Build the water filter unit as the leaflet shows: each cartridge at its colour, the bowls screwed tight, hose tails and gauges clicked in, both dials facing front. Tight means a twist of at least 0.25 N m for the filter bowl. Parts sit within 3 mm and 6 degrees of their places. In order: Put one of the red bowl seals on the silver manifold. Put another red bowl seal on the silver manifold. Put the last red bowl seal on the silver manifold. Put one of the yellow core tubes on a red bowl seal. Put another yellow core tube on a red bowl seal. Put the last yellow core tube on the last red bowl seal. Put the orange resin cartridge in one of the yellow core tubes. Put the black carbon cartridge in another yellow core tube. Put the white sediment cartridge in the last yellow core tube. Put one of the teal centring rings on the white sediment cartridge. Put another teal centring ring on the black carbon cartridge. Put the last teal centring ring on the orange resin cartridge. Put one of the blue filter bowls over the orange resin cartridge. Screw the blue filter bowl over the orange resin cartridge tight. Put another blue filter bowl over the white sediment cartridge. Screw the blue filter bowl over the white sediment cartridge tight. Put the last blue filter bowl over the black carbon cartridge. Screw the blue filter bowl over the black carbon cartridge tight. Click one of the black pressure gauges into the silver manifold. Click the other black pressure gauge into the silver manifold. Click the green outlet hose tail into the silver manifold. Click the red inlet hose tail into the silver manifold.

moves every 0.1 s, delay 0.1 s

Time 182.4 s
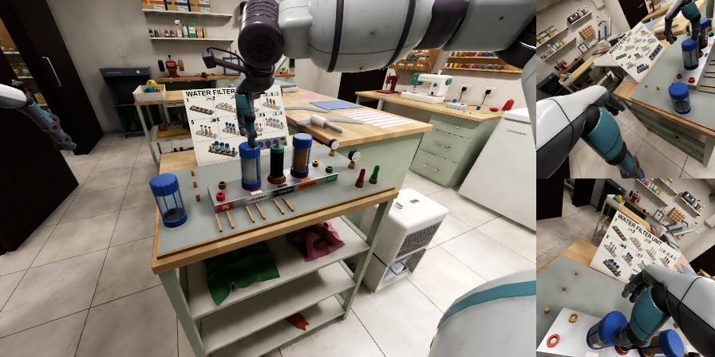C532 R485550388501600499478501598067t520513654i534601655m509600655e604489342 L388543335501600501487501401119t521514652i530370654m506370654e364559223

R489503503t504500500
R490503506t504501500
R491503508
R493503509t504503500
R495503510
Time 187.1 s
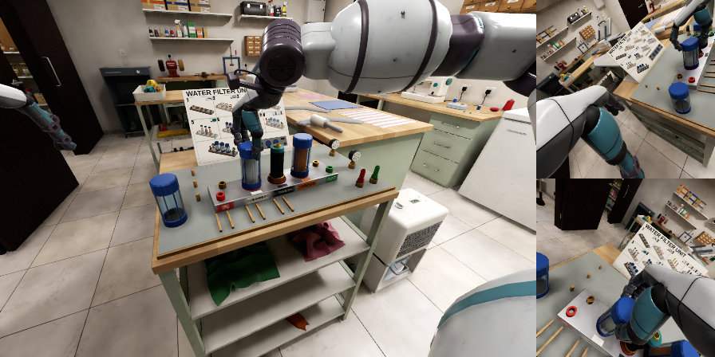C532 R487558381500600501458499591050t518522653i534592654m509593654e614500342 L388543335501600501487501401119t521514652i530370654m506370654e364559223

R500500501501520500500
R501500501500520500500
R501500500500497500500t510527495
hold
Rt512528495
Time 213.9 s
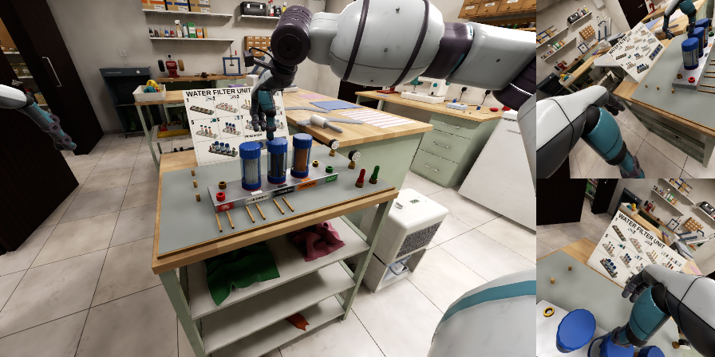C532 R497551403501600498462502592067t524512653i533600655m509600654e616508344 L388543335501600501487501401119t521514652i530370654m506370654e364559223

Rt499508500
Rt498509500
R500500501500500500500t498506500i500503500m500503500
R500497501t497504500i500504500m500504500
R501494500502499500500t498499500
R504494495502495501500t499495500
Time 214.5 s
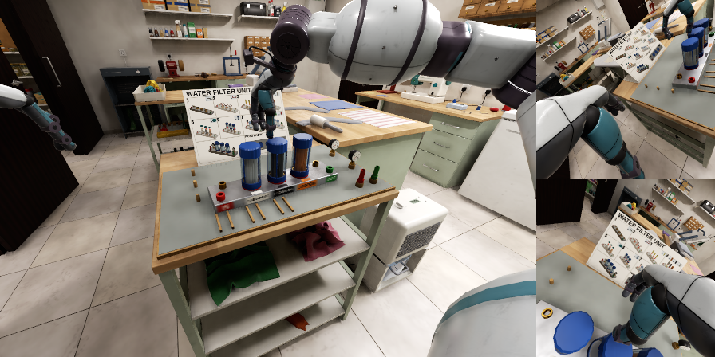C532 R497550403501600498462502592065t522518654i533603655m509603654e616507343 L388543335501600501487501401119t521513652i530370654m506370654e364559223

R508496490502491501500t500495500
R511498486501487500500
R513500483500484500500
R514500483500482500500t500499500
R513501483500483500500
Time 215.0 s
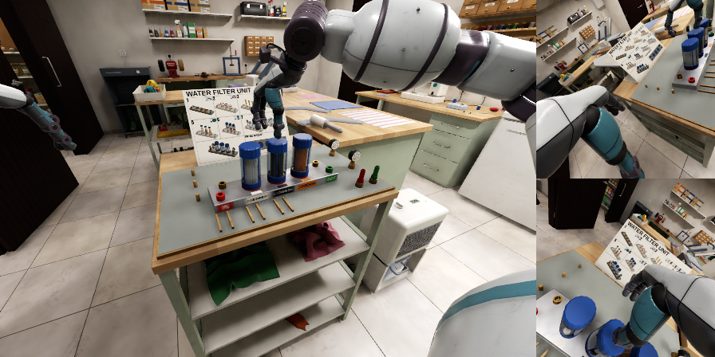C532 R502548396500600501443500582071t522513654i533604655m509604654e626517340 L388543335501600501487501401119t521514652i530370654m506370654e364559223

R511501485500485500500
R509502488499488500500t500501500i500499500m500498500
R506506492499492500500i500500499m500499500
R503510496499496500500t500506500i500497500m500497500
R501514499t500502500i500498500m500499500
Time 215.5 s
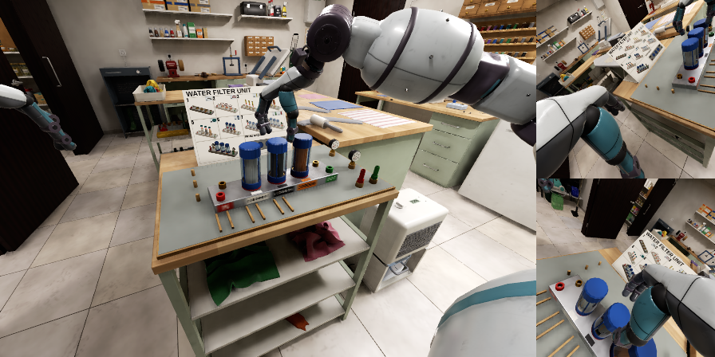C532 R506550390500600501427499568070t522513654i533603654m509603654e631526337 L388543335501600501487501401119t521514652i530370654m506370654e364559223

R500517500t500503499i500497500m500497499
R500517500t500500499i500499500m500499500
R500514500t500501500i500499500m500499500
R500507500t500508500i500496500m500496500
R500502500t500501500i500499500m500499500
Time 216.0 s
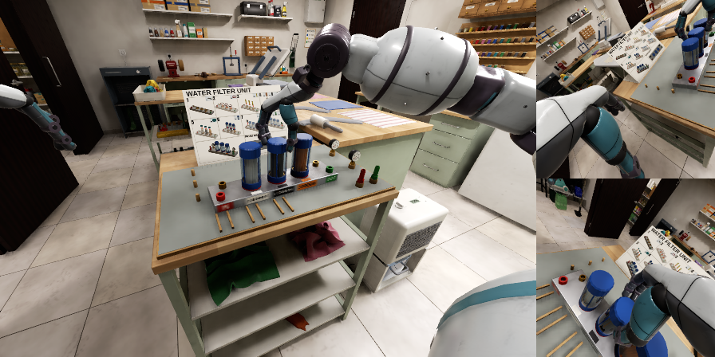C532 R506558390500600500427500568063t522517653i533601655m509600654e632529337 L388543335501600501487501401119t521514652i530370654m506370654e364559223

Rt500503500i500498500m500498500
Rt500508499i500496499m500496499
Rt501519497i500490499m500491498
Rt502526495i499487498m500488497
Ri499489499
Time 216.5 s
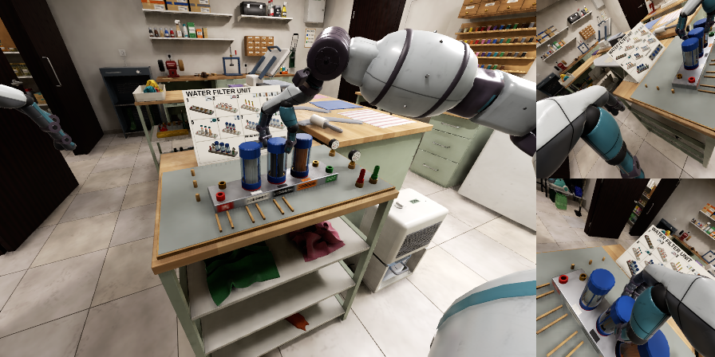C532 R507558390500600500427500568051t522523653i534595654m509594653e632529337 L388543335501600501487501401119t521514652i530370654m506370654e364559223

Rt502527495i499486499m499489498
hold
Ri499487498
Rt502527494
hold
R499500501500504500500
R499500501500512500500
R500500501500518500500
R500500501501521500500
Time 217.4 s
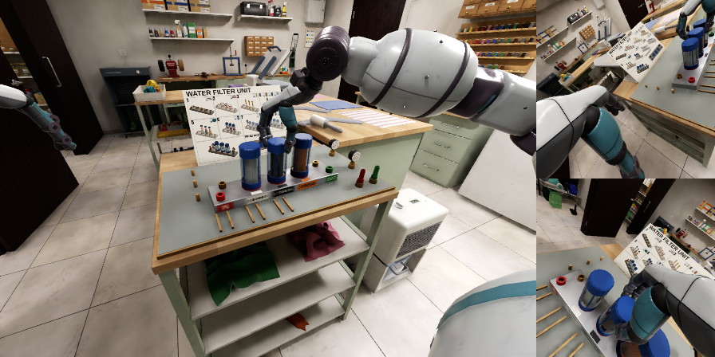C532 R506558390500600500434500575051t520523653i534594655m509593654e631528337 L388543335501600501487501401119t521514652i530370654m506370654e364559223

R499500501501521500500
R500500501500521500500t507527494i498488498
R500500502500519500500
R500500501500497500500t513527495m500488497
hold
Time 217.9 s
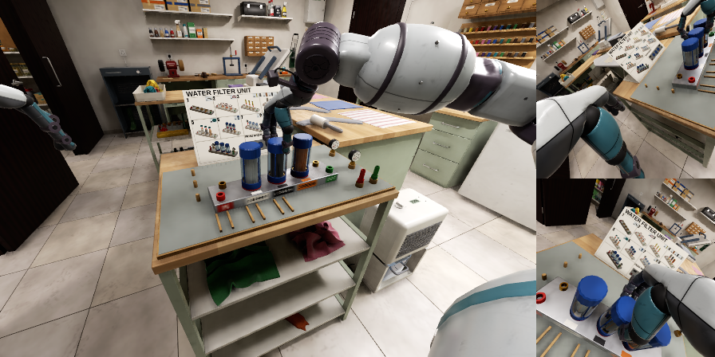C532 R506558390499600500460499592049t514523652i535593654m509593654e629523338 L388543335501600501487501401119t521513652i530370654m506370654e364559223

hold
hold
hold
R498500499500505500500
R498500499500508500500t511527494
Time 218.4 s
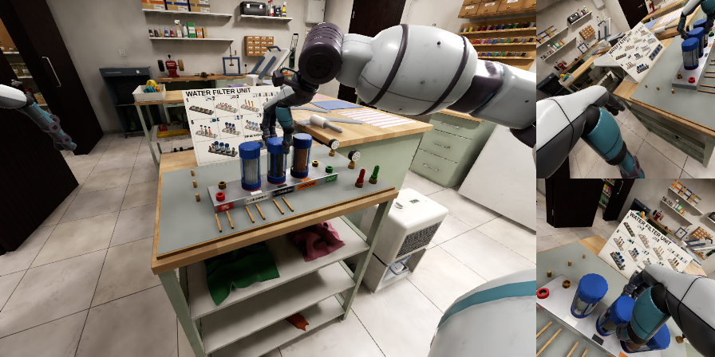C532 R507558390499600500453500588050t518523653i535594654m509593654e630524338 L388543335501600501487501401119t521514652i530370654m506370654e364559223

R498500499501510500500i497487497
R499500500500500500500
Rt514527494m499489497
hold
hold
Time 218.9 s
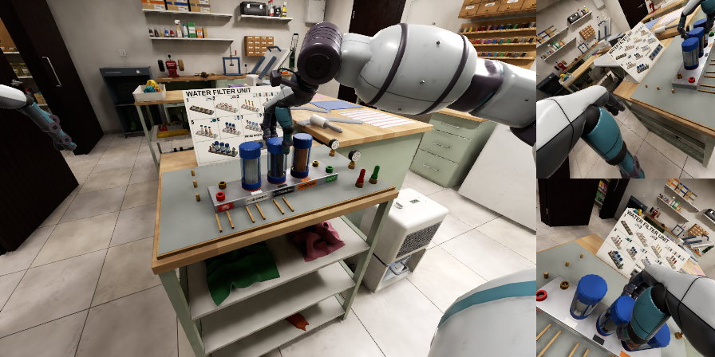C532 R507558390499600500454500589050t518523653i534594654m508593654e630524338 L388543335501600501487501401119t521514652i530370654m506370654e364559223

hold
R499500500500500500500t514527494i497486498
hold
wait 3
Rt508515498i498492499m500494499
Rt501501500i500499500m500499500
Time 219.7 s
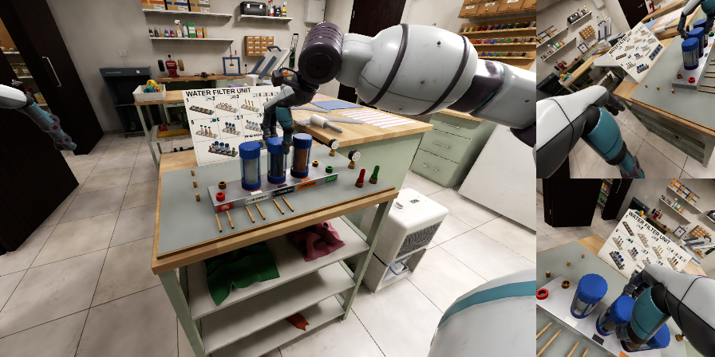C532 R507558390499600500453500588051t519522653i534595654m508593654e630524338 L388543335501600501487501401119t521514652i530370654m506370654e364559223

Rt500499500i500501500m500501500
hold
Rt501500500i500501500m500501500
Rt502500500i500501500m500501500
Rt502496500i500505500m500505500
Rt503495500m501506500
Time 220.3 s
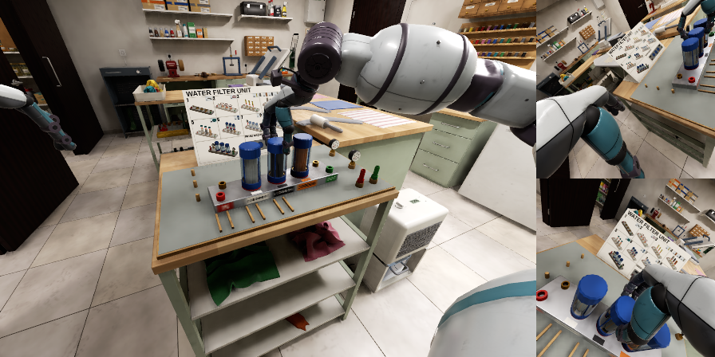C532 R507558390499600500454500589059t519519653i534599654m508597654e630524338 L388543335501600501487501401119t521514652i530370654m506370654e364559223

Rt503495500i499503500
Rt502499500i499500500m501501500
R500494500500501500500t501498500i500501500m500502500
R500483500i500501500
R500472500500501500500
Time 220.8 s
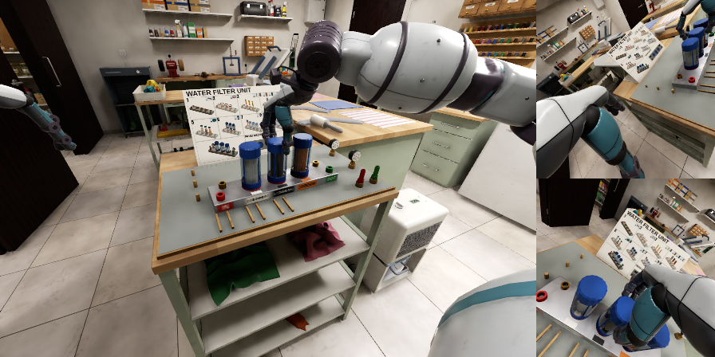C532 R507555390499600500455500589066t521515653i534601654m509601654e629522338 L388543335501600501487501401119t521513652i530370654m506370654e364559223

R501465500
R507468503
R516476508500501500500
R528489513t500504500i500497500m500497500
R540500519500502500500t500508500i500493500m500494500
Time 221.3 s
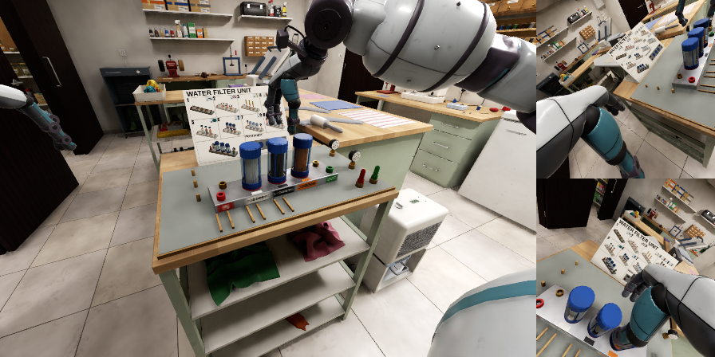C532 R515542394499600500456500590063t521516653i534600654m509600654e631521337 L388543335501600501487501401119t521514652i530370654m506370654e364559223

R548509522500502499500t500510500i500490500m500491500
R550514523500502499500t500510500i500494500m500490500
R550515523500502499500t500503500i500495500m500496500
R550516522500502499500t500502500i500496500m500496500
R550516523500502499500t500498500i500501500m500501500
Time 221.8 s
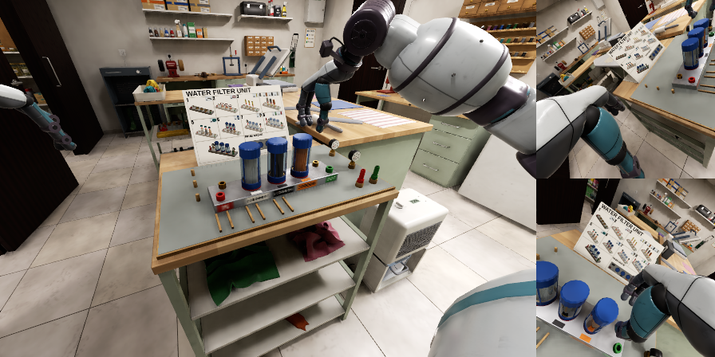C532 R541548405499600500459500591044t522525653i534589654m509590654e639546331 L388543335501600501487501401119t521514652i530370654m506370654e364559223

R550517523500502499500t500504500i500499500m500497500e509538487
R551517523500503499500t500499500m500500501
R551516523500503499500t500501500i500499500
R550516523500502499500t500506499i500497499m500497499
R548518522500502499500t500501500i500499500m500498500
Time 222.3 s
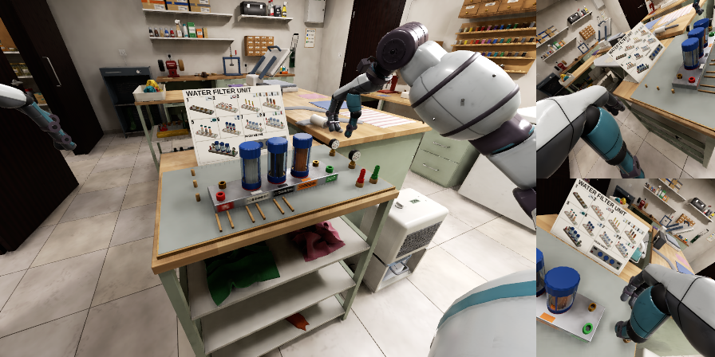C532 R564556416499600499463500593041t522527653i534589654m509589655e642564325 L388543335501600501487501401119t521514652i530370654m506370654e364559223

R544521520t500501500m500499500
R535524516500502499500t500498501
R524526511
R511524506
R503517502
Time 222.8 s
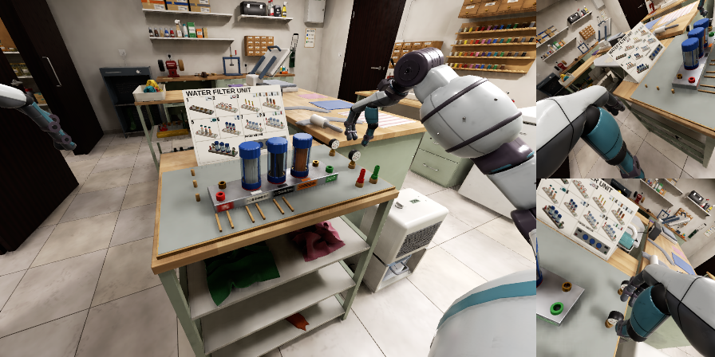C532 R580568423500600499465501594040t521527654i534588654m509588654e643574320 L388543335501600501487501401119t521514652i530370654m506370654e364559223

R500509500
R500504500
hold
hold
hold
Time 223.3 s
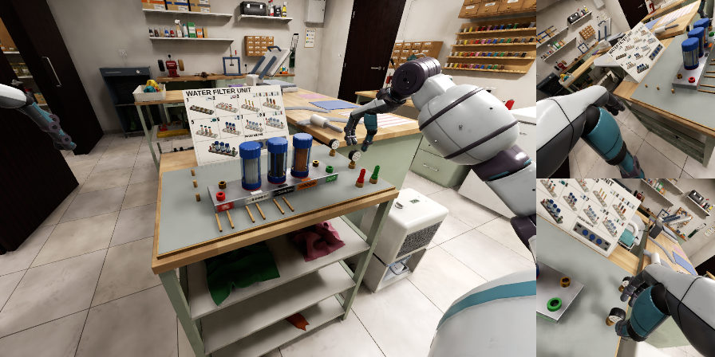C532 R580571423500600499465501594040t521527654i534588654m509588654e643576320 L388543335501600501487501401119t521514652i530370654m506370654e364559223

R500505501t500505500i500497500m500497500
R500510502501499500500i500496500m500495500
R500515502i500495500
R500515501t500505499i500498500m500498499
R500515501t500501500m500499500
R500514500t500502499i500499500m500499500e502504495
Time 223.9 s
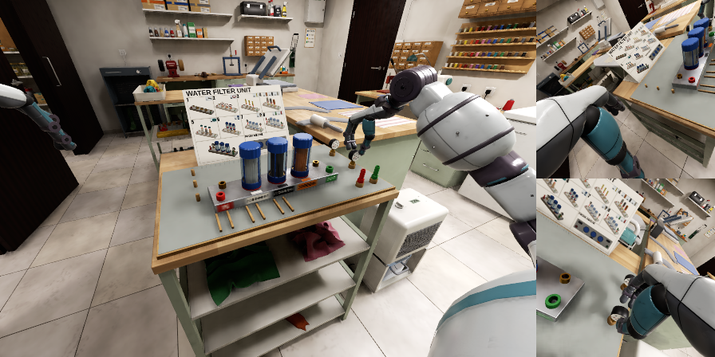C532 R580577424500600500464500593029t522534653i534584654m509583654e643580318 L388543335501600501487501401119t521514652i530370654m506370654e364559223

R500513500t500507498i499496499m500496499
R500510500t500502500i500497500m500498500
R500506500t500502500i500499500m500499500
Rt501507498i500497499m500497499
Rt500498500i500501500m500501500
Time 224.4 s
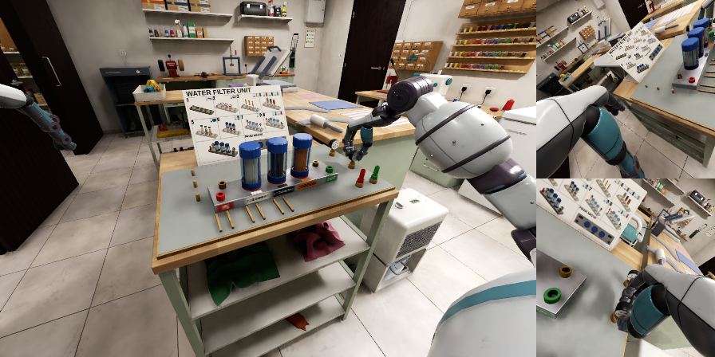C532 R580582424500600500464500593021t522539652i533580654m509580654e644581316 L388543335501600501487501401119t521514652i530370654m506370654e364559223

Rt500502500i500498500m500498500
Rt501511497i499494499m500494498
Rt502522493i499489497m500489496
Rt502521493i499489497m500490496
Rm499490496
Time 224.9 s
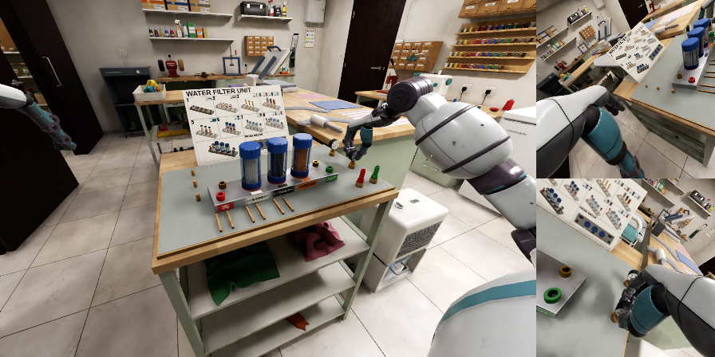C532 R580582424500600500464500593015t522543651i533578654m509578653e644581316 L388543335501600501487501401119t521514652i530370654m506370654e364559223

hold
Rt502520493i498488496m499489496
hold
hold
R500491500
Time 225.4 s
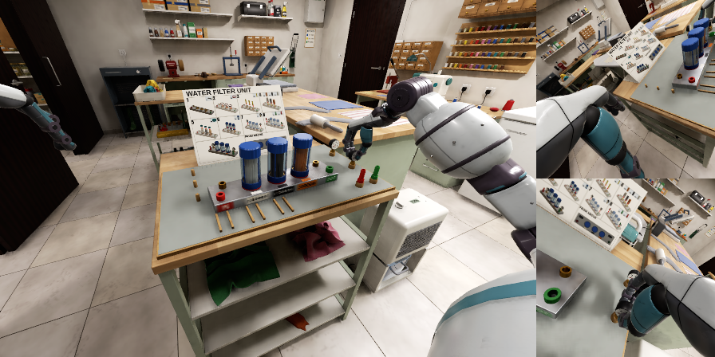C532 R580582424500600500464500593014t522542652i533577654m509577653e644581316 L388543335501600501487501401119t521514652i530370654m506370654e364559223

R498481499
R491476497
R482478495500499500500
R468480491501498500500
R457481487501498500500
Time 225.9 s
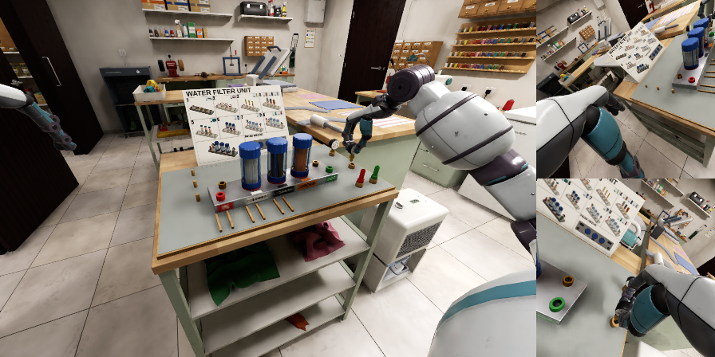C532 R573572422500600501463500593014t522542652i533577654m509577653e643574320 L388543335501600501487501401119t521514652i530370654m506370654e364559223

R451483485501498500500
R450484485501498501500
R453486486501498501500
R459489488501498501500
R468496491
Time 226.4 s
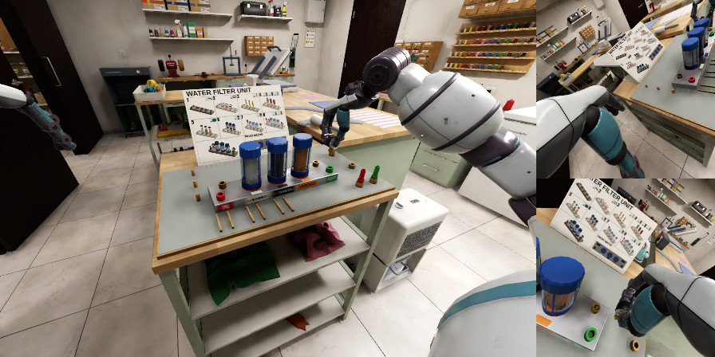C532 R549564415500600503460498591014t522542652i533577654m509577653e641560327 L388543335501600501487501401119t521514652i530370654m506370654e364559223

R477502493500499501500
R487509496
R495513499
R500511500
R501506500
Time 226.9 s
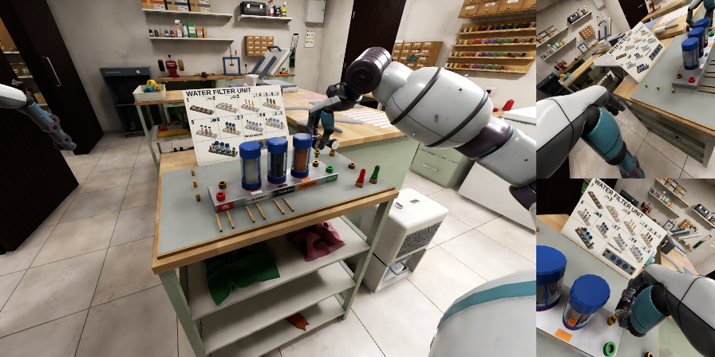C532 R542567413500600503459498591014t522542652i533577654m509577653e641558328 L388543335501600501487501401119t521514652i530370654m506370654e364559223

R500502500
Rt501521493i499489497
hold
hold
hold
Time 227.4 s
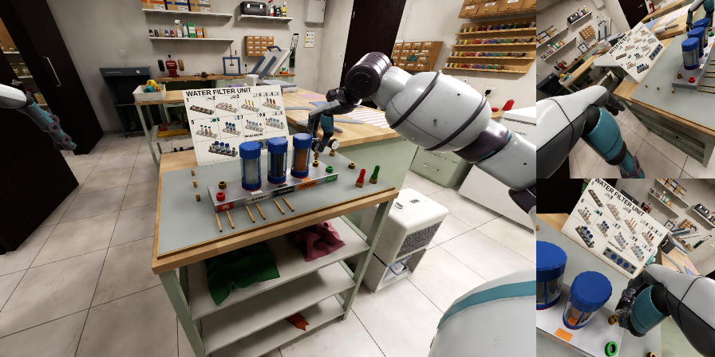C532 R542568413499600503459497591014t522542652i533577654m509577653e641559328 L388543335501600501487501401119t521514652i530370654m506370654e364559223

R500501500500499500500
R501502499501498500500
R501504499501498500500
R500505499
R500506500
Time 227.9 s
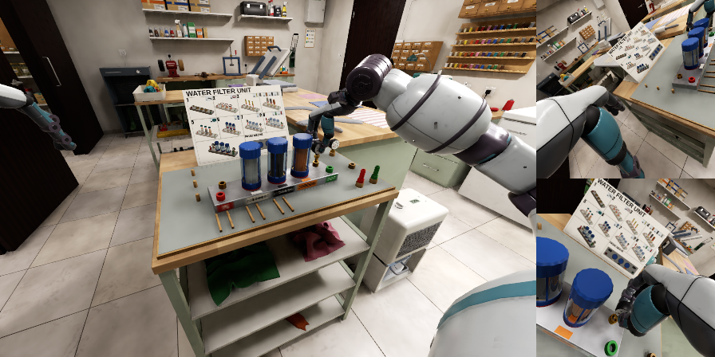C532 R542570413499600503457497590014t522542652i533577654m509577653e641561327 L388543335501600501487501401119t521514652i530370654m506370654e364559223

R500505500
R500505500
R500505500
R500505500
R500505500
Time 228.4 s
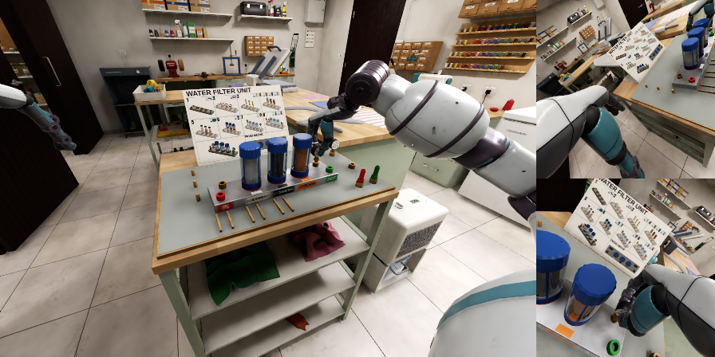C532 R542573413499600503457497590014t522542652i533577654m509577653e641562326 L388543335501600501487501401119t521514652i530370654m506370654e364559223

R500505500e502500498
R500505500
R500506500
R500500500
hold
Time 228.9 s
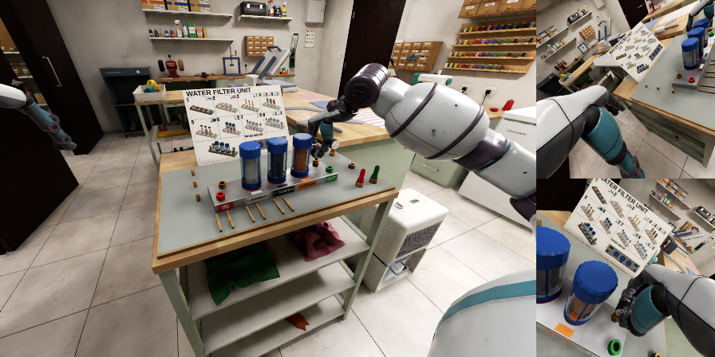C532 R542573413499600503457497590014t522543652i534577654m509577654e642562326 L388543335501600501487501401119t521514652i530370654m506370654e364559223

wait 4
R500499499
hold
hold
R500498499
hold
hold
hold
Rt501510497i499494498m500494498
Rt500499500i500499500m500499500
Ri500501500m500501500
hold
Rt500500499i500501500m500501500
Rt500499500
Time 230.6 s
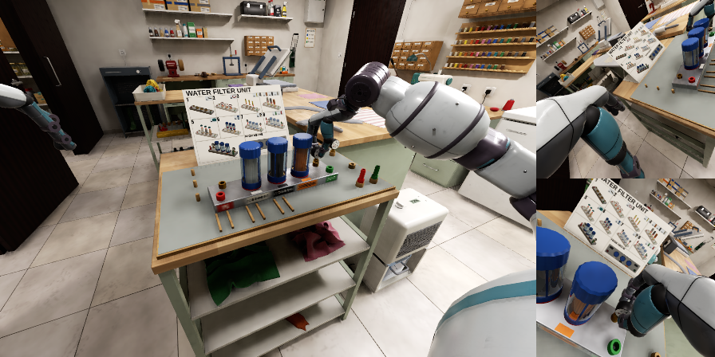C532 R542573413499600503457497590019t522541652i534580655m509580654e641562326 L388543335501600501487501401119t521514652i530370654m506370654e364559223

R499500500t500496500i500503499m500503499
Rt500497500m500503499
R500500500t500497500
Rt500497501i500501501
R501494500t500496501m500500501
R500484500m500500501
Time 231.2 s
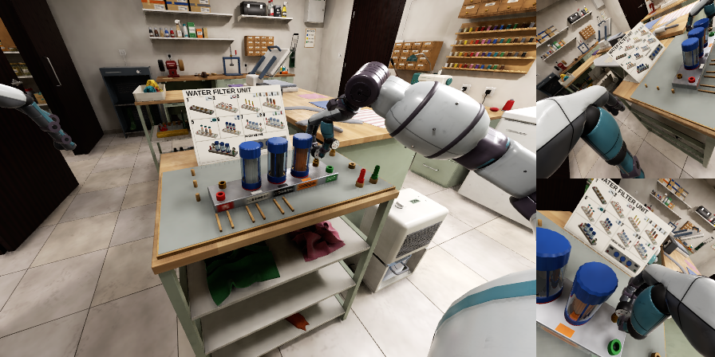C532 R542572413499600503457497590027t522535653i534583655m509583654e641562326 L388543335501600501487501401119t521514652i530370654m506370654e364559223

R501474501t500498501
R502470504
R507472511t500496500i500503500m500504500
R514479521t500494500i500505500m500505500
R521488532499501500500t500495500
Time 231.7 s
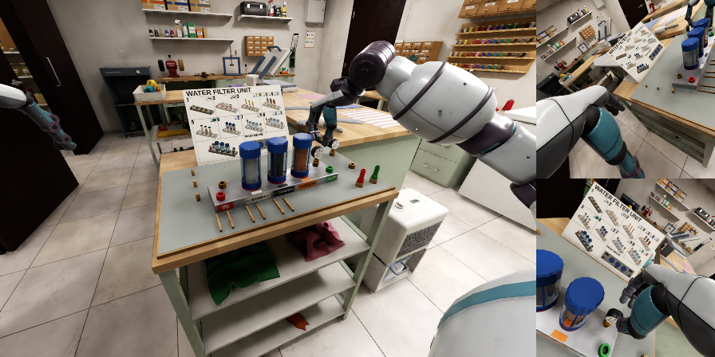C532 R544560416499600503457497590033t521532653i534585655m509585654e640554329 L388543335501600501487501401119t521514652i530370654m506370654e364559223

R526495540499502500500m500502500
R529500544499502500500
R529503545499502500500
R529505544499502500500
R528507542500502499500
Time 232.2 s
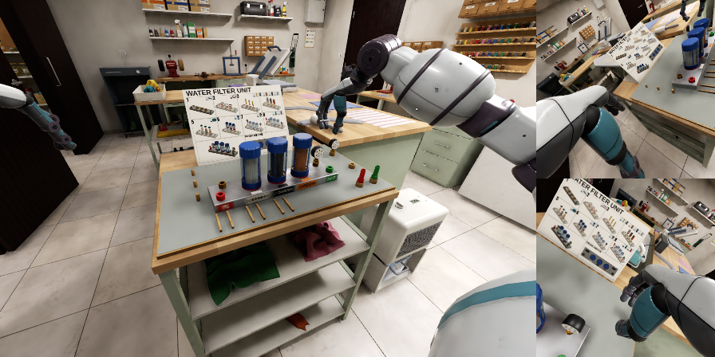C532 R558559437499600500459500591040t521528653i534588655m509588655e638544332 L388543335501600501487501401119t521514652i530370654m506370654e364559223

R524512537500502499500
R519518529
R512521519501501500500
R506520509
R502516502
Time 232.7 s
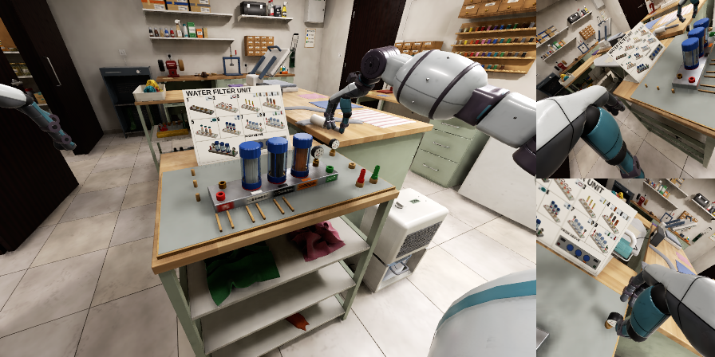C532 R568566452500600499461501592040t521528653i534588655m509588655e636539334 L388543335501600501487501401119t521513652i530370654m506370654e364559223

R500509500
R499503500
R499501500
hold
R500501500
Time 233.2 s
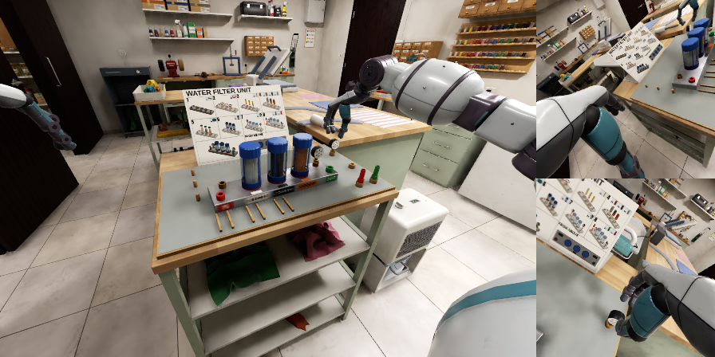C532 R568570452500600500462500592040t521528653i534588655m509588655e637540334 L388543335501600501487501401119t521514652i530370654m506370654e364559223

hold
hold
hold
R501505499499501500500t500505500i500496500m500496500
R502511499499502500500t500504500i500498500m500499500
R502515499t501510498i499495499m500496499
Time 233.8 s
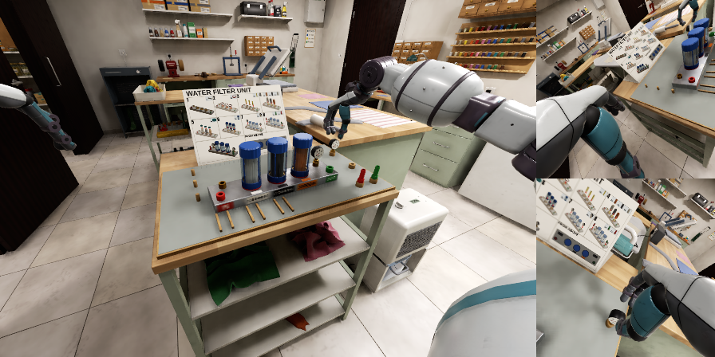C532 R568572452500600499463501593034t521531653i534585655m509586655e637541333 L388543335501600501487501401119t521514652i530370654m506370654e364559223

R501515500t500502500i500498500m500498500
R500515500t500504499i500497499m500497499
R500515500t499497501i500500501m500500501
R500513500t500501500i500497500m500497500
R500511500t500502500i500499500m500499500
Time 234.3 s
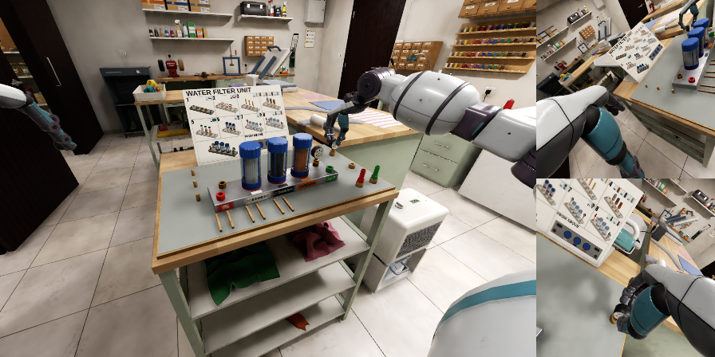C532 R568580451500600499463501593027t522535653i533582655m509582654e638545332 L388543335501600501487501401119t521514652i530370654m506370654e364559223

R500506500t501511497i500495498m500494498
Rt500499500i500501500m500500501
Rt500502500i500498500m500498500
Rt500507498i499495499m500496498
Rt502520494i499489497m499490496
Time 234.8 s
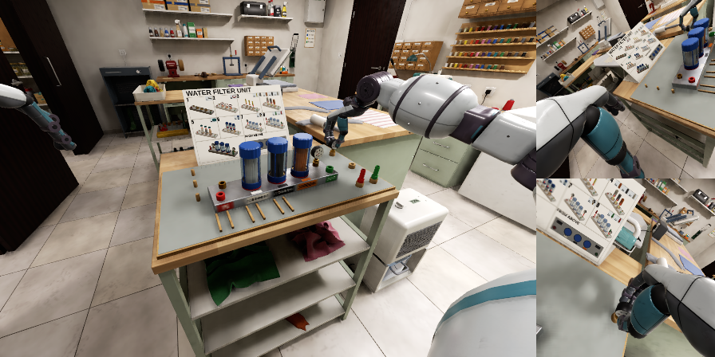C532 R568581451500600499463501593017t522541651i533578654m509578653e638545332 L388543335501600501487501401119t521514652i530370654m506370654e364559223

Rt502522493i499489497m499489496
Rt502520494i499489497
hold
Rt502520493i498488496m500489496
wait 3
R500489500
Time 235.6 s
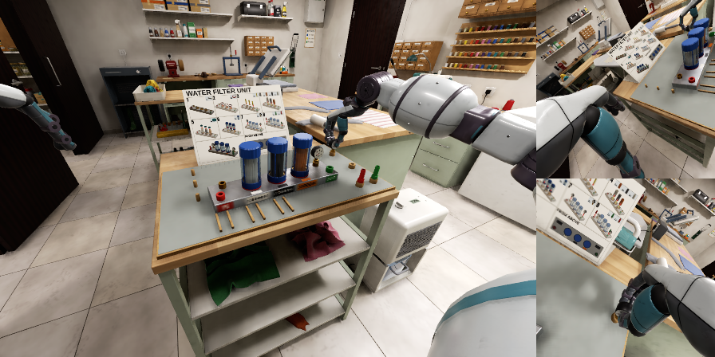C532 R568581451500600499463501593014t522543652i533577654m510577653e638545332 L388543335501600501487501401119t521514652i530370654m506370654e364559223

R500476500
R498465499
R494463496
R484465489
R474470481
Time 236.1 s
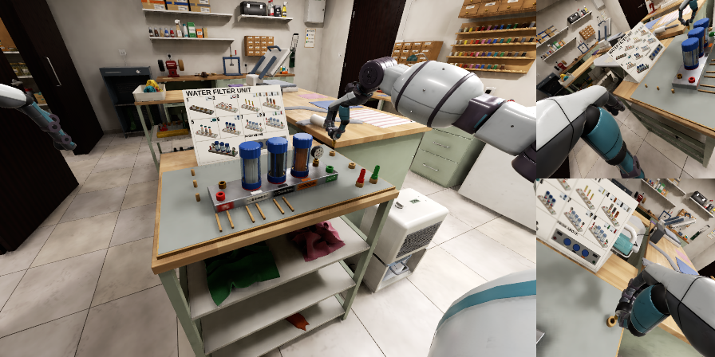C532 R565566450500600499463501593014t522543652i533577654m510577653e636539334 L388543335501600501487501401119t521513652i530370654m506370654e364559223

R465476474
R459481471500499500500
R456485469
R456486468500499500500
R456486468e494484504
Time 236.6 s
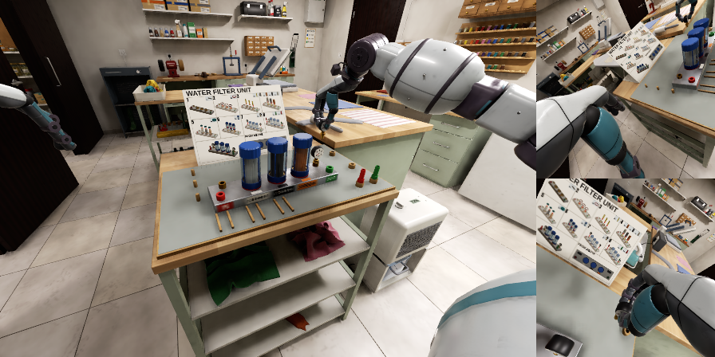C532 R547557436500600500463500593014t522543652i533577654m510577653e635533335 L388543335501600501487501401119t521514652i530370654m506370654e364559223

R456487469e492482505
R456488469
R456487469500499501500
R456486468
R457487468
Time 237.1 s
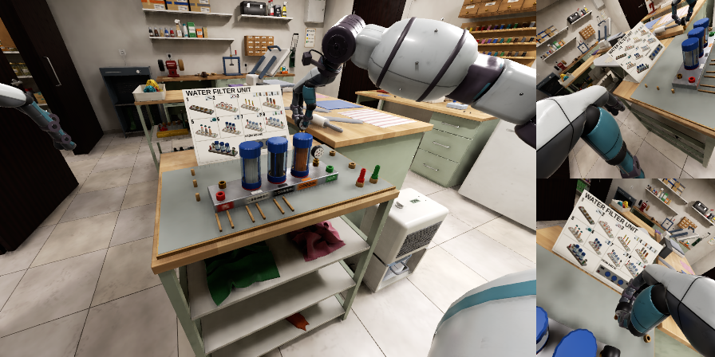C532 R525549420500600501462499592014t522543652i533577654m510577653e630521337 L388542335501600501487501401119t521514652i530370654m506370654e364559223

R457486469500499500500
R456487469
R456487469
R456487469500499501500e476469506
R456486469
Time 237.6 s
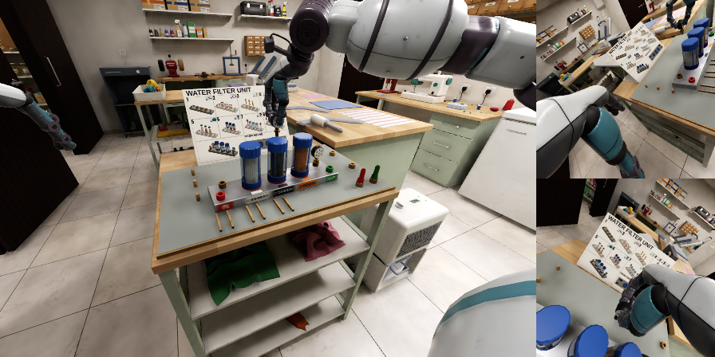C532 R500542402500600501461499592014t522543652i533577654m510577653e619503340 L388543335501600501487501401119t521513652i530370654m506370654e364559223

R456487469
R456487468500499501500
R456487468
R458488470
R461491472500499500500e468474501
